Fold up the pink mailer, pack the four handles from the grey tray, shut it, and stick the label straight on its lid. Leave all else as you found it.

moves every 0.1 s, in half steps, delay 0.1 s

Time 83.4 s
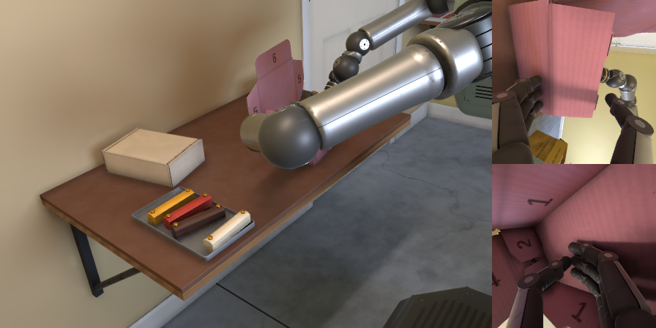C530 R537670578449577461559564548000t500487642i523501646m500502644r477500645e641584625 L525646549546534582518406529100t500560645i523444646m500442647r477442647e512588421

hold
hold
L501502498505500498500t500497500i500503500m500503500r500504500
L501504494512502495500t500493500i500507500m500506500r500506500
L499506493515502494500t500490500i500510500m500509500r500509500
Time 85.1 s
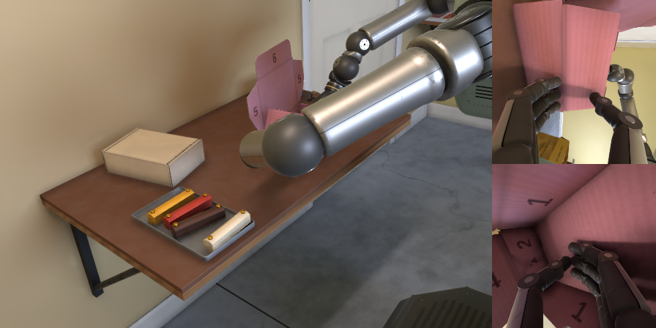C530 R537670578449577461559564548000t500487642i523501646m500502644r477500645e641584625 L525650546549528582519404521045t500534645i523472647m500472647r477472647e513591421

L507504508475498516500t500475492i500514496m500513496r500514496
L509502509471498518500t500501501i500496501m500496501r500497501
L509504512469498519500t500510504i500491502m500491502r500492502
L509506512469500519500t500516506i500487503m500487503r500488503e481466538
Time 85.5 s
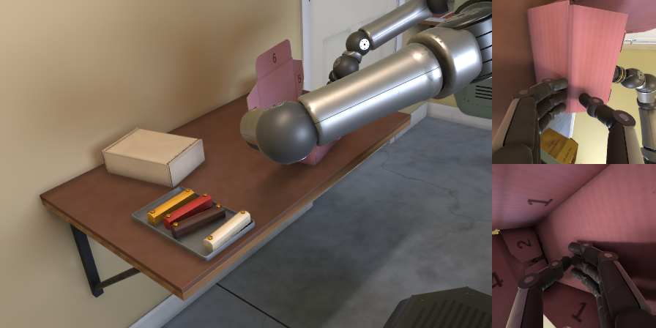C530 R537670578449577461560564548000t500487642i523501646m500502644r477500645e641584625 L525651547545545577527411536017t500517640i523482644m500482644r477481644e511586423

L508508511468500521500t500513504i500495501m500495501r500495501
L507508508468498521500t500510502m500499500r500499500
L507508508468498521500i500501500
L507510508469498519500
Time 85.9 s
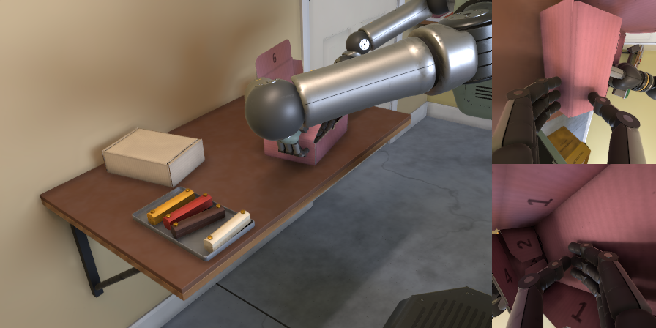C530 R537670578449577461560564548000t500487642i523501646m500502644r477500645e641584625 L526653549534570563540428558044t500532646i523472647m500471647r477471647e507580431

L507510508469498519500t500502501m500501500
L505512507469498519500t500500501
L505514507471498518500t500499500
L503516506475498516500t500498500
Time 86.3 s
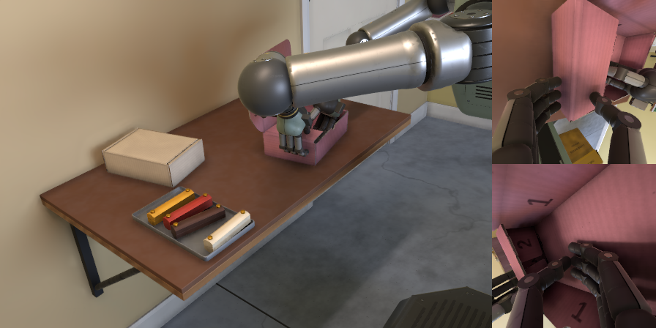C530 R537670578449576461559564548000t500487642i523501646m500502644r477500645e641584625 L527656551523585546547448572045t500534646i523472647m500472647r477472647e505575444

L504514505479500513500t500497499
L503508504486500508500t500497499
Lt500496499
hold
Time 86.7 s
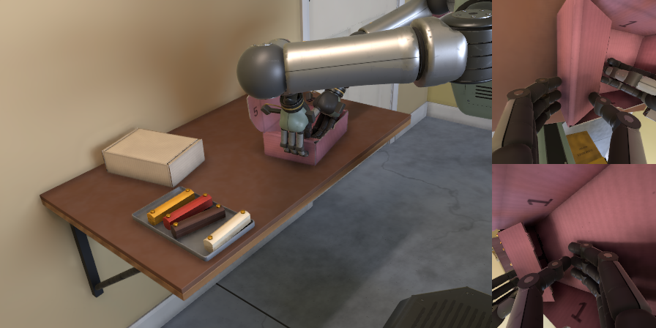C530 R537670578449576461559565548000t500487642i523501646m500502644r477500645e641584625 L528657552517592536550461577042t500532645i523472647m500472647r477472647e505572455

Lt500496500
hold
Lt500498500r500501500
L501508498495500504500t500500499i500504500m500504500r500504500
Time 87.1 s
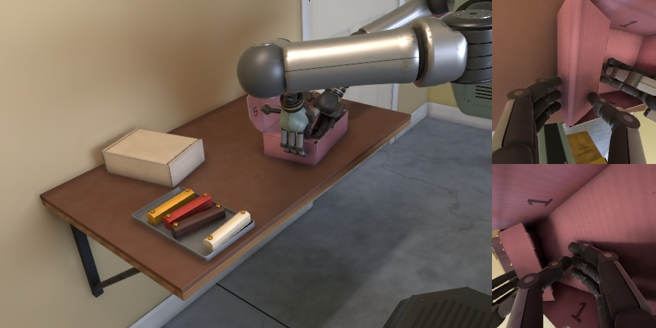C530 R537670578449576461559565548000t500487642i523501646m500502644r477500645e641584625 L528657552517592536550461577041t500530645i523472647m500472647r477472647e505571455

L500516500489498508500t500501500i500505500m500505500r500506500
L502522501486498508500i500505500m500505500
L500522500487498507500i500505500m500505500r500506500
L499520497490500506500i500505500m500505500r500501500
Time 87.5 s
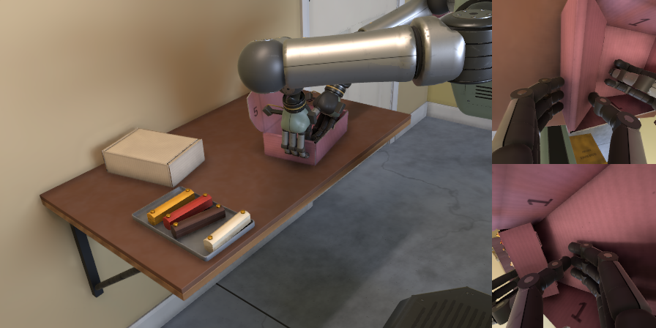C530 R537670578449576461559565548000t500487642i523501646m500502644r477500645e641584625 L528661552512595529551469580037t500532645i523477647m500477647r477477647e505571460

L500518496i500505500m500505500
L498516495t500493498i500502499m500502499r500503499
L498516495t500481495i500506498m500506498r500509497
L498514495t500472490i500511496m500511496r500515495
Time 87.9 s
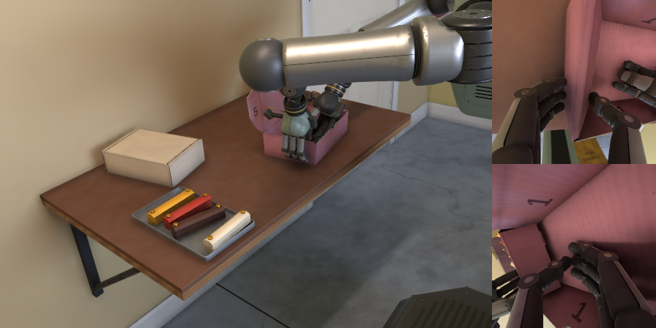C530 R537670578449576461559565548000t500487642i523501646m500502644r477500645e641584625 L527664551510596526552472581032t500530645i523481646m500481646r477479647e505572463

L497512494501500498500t500474490i500512496m500512496r500513496
L498508495504500497500t500478491i500514496m500514496r500514496
L498510492506500497500
Lt500478491
